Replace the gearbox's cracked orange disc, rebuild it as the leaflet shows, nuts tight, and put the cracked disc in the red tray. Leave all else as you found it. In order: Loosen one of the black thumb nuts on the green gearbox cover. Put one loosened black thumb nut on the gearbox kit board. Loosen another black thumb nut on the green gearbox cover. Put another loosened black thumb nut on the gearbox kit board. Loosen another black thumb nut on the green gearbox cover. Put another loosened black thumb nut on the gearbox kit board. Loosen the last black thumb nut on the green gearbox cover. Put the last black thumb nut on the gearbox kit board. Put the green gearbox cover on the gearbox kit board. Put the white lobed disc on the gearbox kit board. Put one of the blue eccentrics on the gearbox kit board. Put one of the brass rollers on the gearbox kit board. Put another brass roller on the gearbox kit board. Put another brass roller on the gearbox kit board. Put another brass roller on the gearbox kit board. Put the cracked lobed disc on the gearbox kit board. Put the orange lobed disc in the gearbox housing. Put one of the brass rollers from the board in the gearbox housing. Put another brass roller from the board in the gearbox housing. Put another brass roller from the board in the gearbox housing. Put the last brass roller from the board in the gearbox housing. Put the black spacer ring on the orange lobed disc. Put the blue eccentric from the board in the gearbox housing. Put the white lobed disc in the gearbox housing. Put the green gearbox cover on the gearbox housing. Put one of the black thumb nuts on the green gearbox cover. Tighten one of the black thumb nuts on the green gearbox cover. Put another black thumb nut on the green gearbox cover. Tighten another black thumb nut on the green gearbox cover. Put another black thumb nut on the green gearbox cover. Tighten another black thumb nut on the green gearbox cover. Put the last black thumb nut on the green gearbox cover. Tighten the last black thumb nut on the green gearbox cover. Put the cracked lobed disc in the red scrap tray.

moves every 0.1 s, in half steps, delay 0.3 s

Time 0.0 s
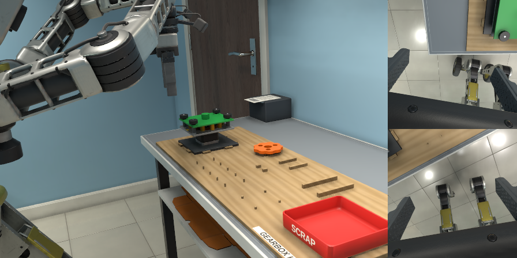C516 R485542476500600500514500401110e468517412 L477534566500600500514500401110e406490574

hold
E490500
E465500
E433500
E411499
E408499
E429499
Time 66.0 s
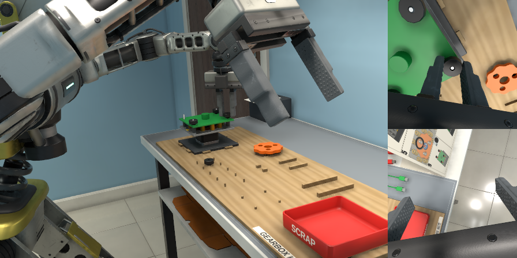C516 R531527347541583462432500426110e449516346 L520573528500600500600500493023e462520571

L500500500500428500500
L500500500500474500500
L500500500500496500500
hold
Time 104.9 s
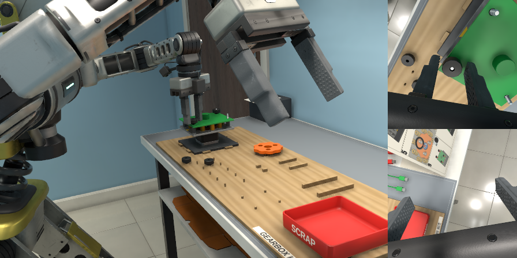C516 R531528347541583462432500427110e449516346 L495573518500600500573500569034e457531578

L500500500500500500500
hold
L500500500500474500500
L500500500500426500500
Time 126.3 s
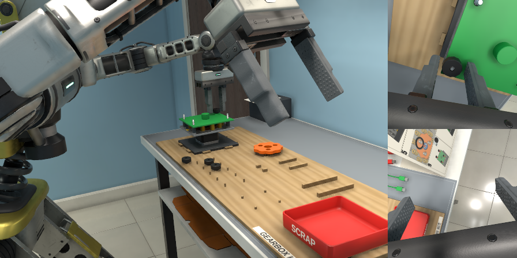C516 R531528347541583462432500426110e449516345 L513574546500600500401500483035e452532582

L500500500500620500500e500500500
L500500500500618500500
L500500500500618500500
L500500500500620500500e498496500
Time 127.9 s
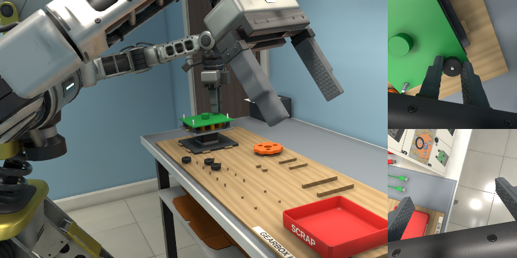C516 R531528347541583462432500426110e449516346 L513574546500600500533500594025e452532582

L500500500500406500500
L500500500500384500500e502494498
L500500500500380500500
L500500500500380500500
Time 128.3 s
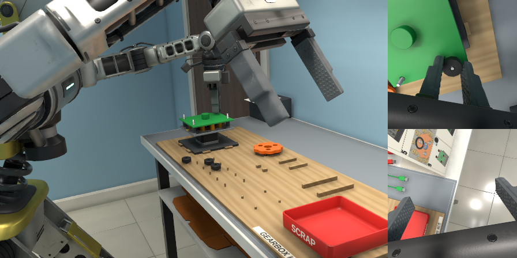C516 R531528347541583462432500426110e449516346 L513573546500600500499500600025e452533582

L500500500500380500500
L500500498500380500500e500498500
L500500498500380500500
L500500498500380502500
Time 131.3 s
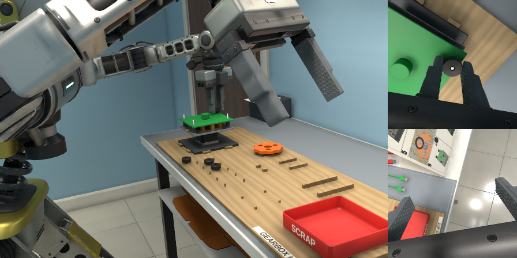C516 R531528347541583462432500427110e449516345 L513573546500600500576500565025e452531582

L500500500500596500500
L500500500500614500500
L500502500500618500500
L500500500500620500500e500500500
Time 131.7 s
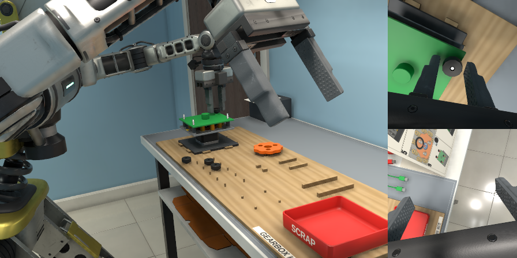C516 R531528347541583462432500427110e449516345 L513573546500600500595500531034e452531582

L500500500500620500500
L500500500500620500500
L500500500500620500500e502500498
L500500500500620500500
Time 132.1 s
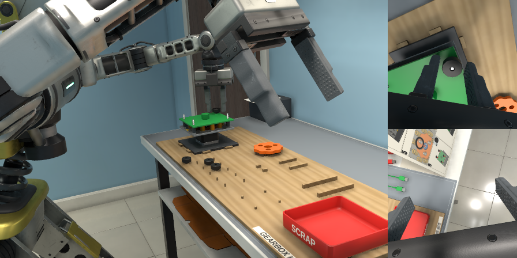C516 R531527347541583462432500426110e449516345 L513573546500600500590500456034e452531582

L500500500500618500500
L500500500500618500500e502496498
L500500500500620500500
L500500500500620500500
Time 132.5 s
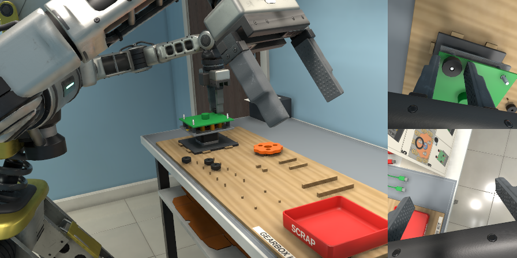C516 R531528347541583462432500427110e449516346 L513573546500600500524500403034e452532582

L500500500500620500500
L500500500500620500500e502494498
L500500500500620500500
L500500500500618500500
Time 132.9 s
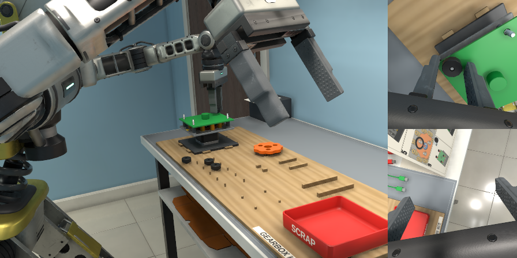C516 R531527347541583462432500426110e449516346 L513573546500600500432500427034e452532582

L500500500500618500500
L500500500500620500500
L500500500500620500500e500500500
L500500500500620500500
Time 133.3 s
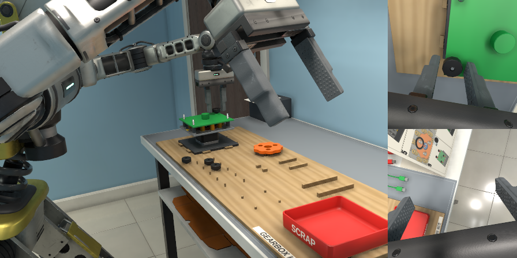C516 R531527347541583462432500426110e449516346 L513573546500600500400500495034e452532582

L500500500500620500500
L500502500498618500500e498498500
L500500500498618500500
L500498500500620498500
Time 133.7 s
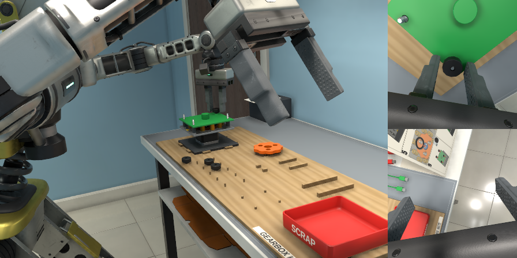C516 R531527347541583462432500426110e449516345 L513573546500600500432500574034e452532582

L500498500500612498500
L500500500500570500500
L500502500500526500500
hold
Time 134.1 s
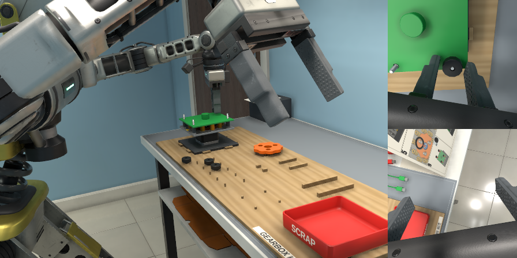C516 R531527347541583462432500426110e449516346 L513573546500600500513500599034e452532582

hold
L500500500500500500480
hold
hold
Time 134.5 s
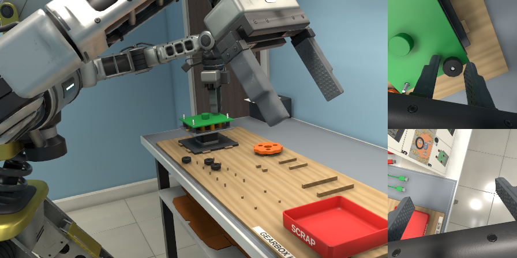C516 R531528347541583462432500426110e449516346 L513573546500600500534500594034e452533582

hold
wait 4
L500500500500492500500
L500500500500450500500e500494500
L500500500500406500500
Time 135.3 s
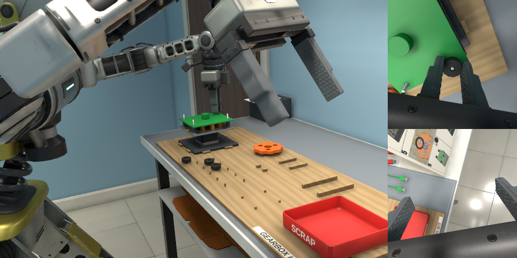C516 R531528347541583462432500427110e449516346 L513573546500600500534500594023e452533582

L500500500500384500500
L500500500500380500500
L500500500500380500500e502496498
L500500500500380500500
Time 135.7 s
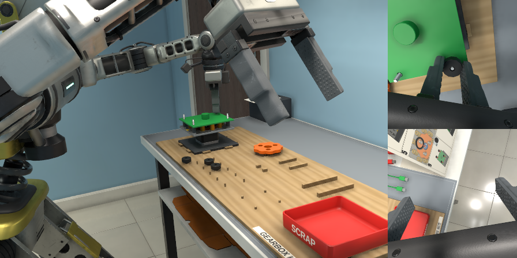C516 R531528347541583462432500427110e449516345 L513573546500600500477500597023e452532582

L500500500500380500500
L500500500500380500500e502496498
L500500500500380500500
L500500500500378500500
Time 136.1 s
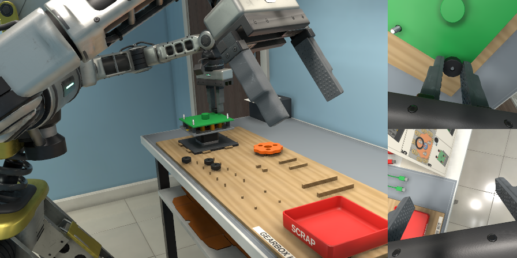C516 R531528347541583462432500427110e449516345 L513573546500600500416500554023e452532582

L500500500500378500500
L500500500500380500500e500498500
L500500500500380500500
L500500500500380500500
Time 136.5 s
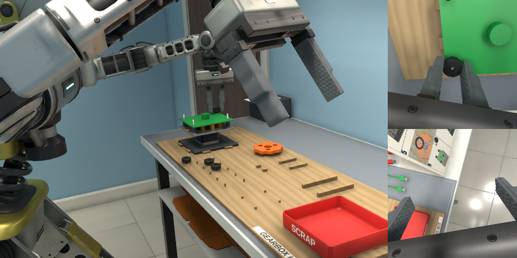C516 R531528347541583462432500427110e449516346 L513573546500600500409500458023e452532582

L500500500500380500500e502496498
L500500500500380500500
L500500500500378500500
L500500500500378500500
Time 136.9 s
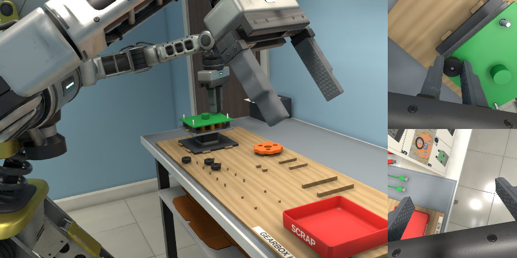C516 R531528347541583462432500427110e449516345 L513573546500600500464500407023e452531582

L500500500500380502500e502494498
L500500500500380502500
L500500500500380500500
L500500500500380500500
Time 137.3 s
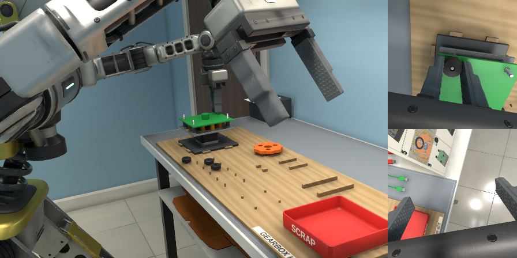C516 R531527347541583462432500427110e449516346 L513573546500600500559500419023e452531582

L500500500500380502500
L500500500500378500500e500496500
L500500500500378500500
L500500500500388502500
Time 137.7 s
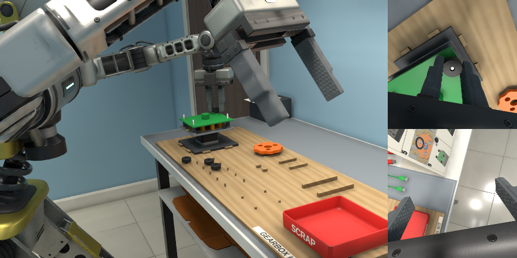C516 R531527347541583462432500426110e449516346 L513573546500600500599500483023e452532582

L500500500500430502500
L500500500500472500500
hold
hold
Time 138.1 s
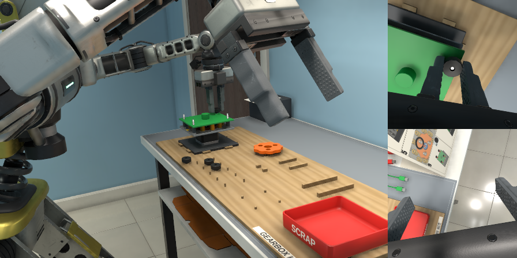C516 R531528347541583462432500427110e449516345 L513573546500600500578500563023e452531582

L500500500500506500514
L500500500500518500511
L500500500500556500500e502494498
L500500500500596500500
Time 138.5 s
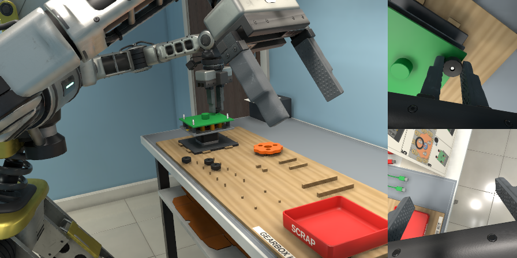C516 R531528347541583462432500427110e449516345 L513573546500600500577500564025e452531582

L500498500500616500500
L500500500500618500500
L500500500500620500500e500500500
L500500500500620500500
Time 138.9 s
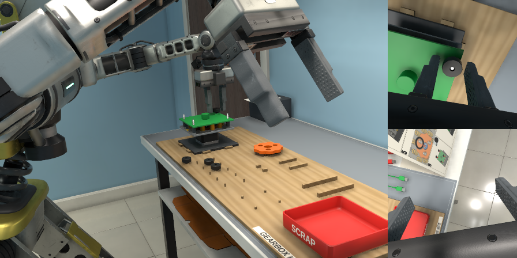C516 R531528347541583462432500427110e449516346 L513573546500600500598500521034e452531582

L500500500500620500500
L500502500500620500500e502498498
L500500500500618500500
L500498500500618500500
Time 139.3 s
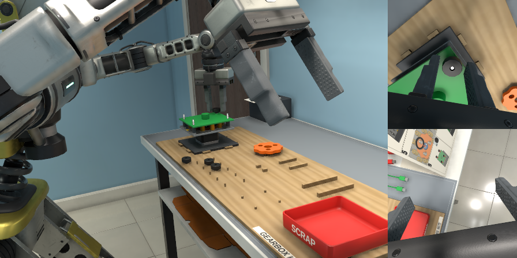C516 R531527347541583462432500427110e449516345 L513573546500600500578500438034e452532582

L500500500500620500500
L500500500500620500500e502496498
L500500500500620500500
L500500500500620500500
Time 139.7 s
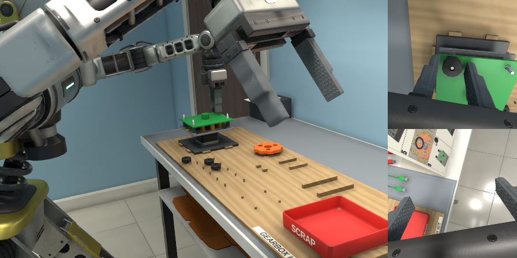C516 R531528347541583462432500427110e449516346 L513573546500600500491500400034e452532582

L500500500500618500500
L500500500500618500500e500500500
L500500500500620500500
L500502500500620500500
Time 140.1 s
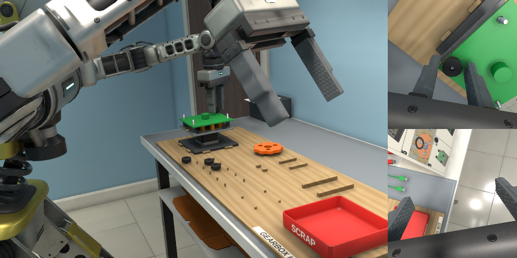C516 R531527347541583462432500427110e449516346 L513573546500600500424500435034e452532582

L500500500500620500500e502498498
L500500500500620500500
L500500500500620500500
L500500500500618500500
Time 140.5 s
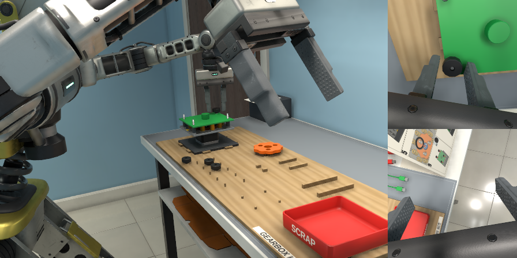C516 R531528347541583462432500427110e449516345 L513573546500600500404500527034e452532582

L500500500498618500500e500498500
L500500500498620500500
L500500500500620500500
L500500500500612500500
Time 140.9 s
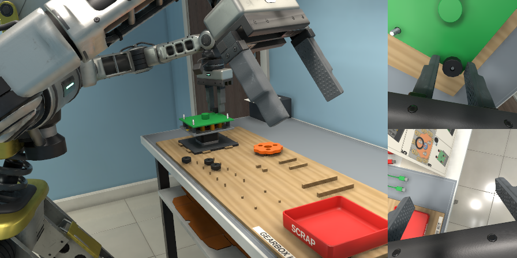C516 R531527347541583462432500427110e449516345 L513573546500600500450500586034e452532582

L500498500500570500500
L500500500500526500500
hold
hold
